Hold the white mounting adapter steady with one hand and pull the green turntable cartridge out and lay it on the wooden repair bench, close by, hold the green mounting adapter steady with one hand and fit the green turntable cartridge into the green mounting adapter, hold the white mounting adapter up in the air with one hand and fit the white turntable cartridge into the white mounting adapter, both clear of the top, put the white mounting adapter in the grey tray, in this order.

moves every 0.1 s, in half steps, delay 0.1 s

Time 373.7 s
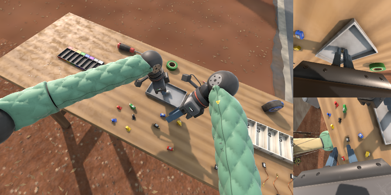C558 R537631310444582485548546574029e552598192 L539652353542591503492501600009e408599283

hold
hold
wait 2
L492494496500500500514
hold
hold
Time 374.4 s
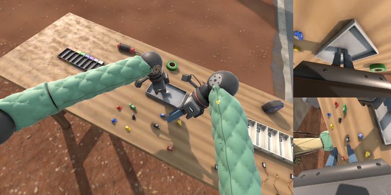C558 R537631310444582485548546574029e552598192 L539652353542591503492501600015e408599283

hold
hold
L495494497
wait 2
L493490495
L492484496
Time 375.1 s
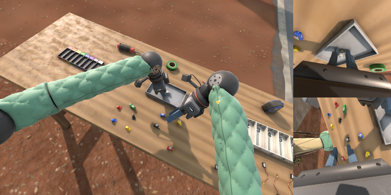C558 R537631310444582485548546574029e552598192 L539652353542591503492501600023e408599283

L486470496
L482452496
L478436497
L475426497
L478432497
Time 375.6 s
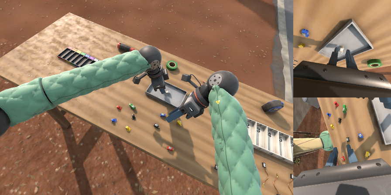C558 R537631310444582485548546574029e552598192 L536644353542591503492500600023e403599287

L482444496e510470500
L488462497
L490476497
L493492498
hold
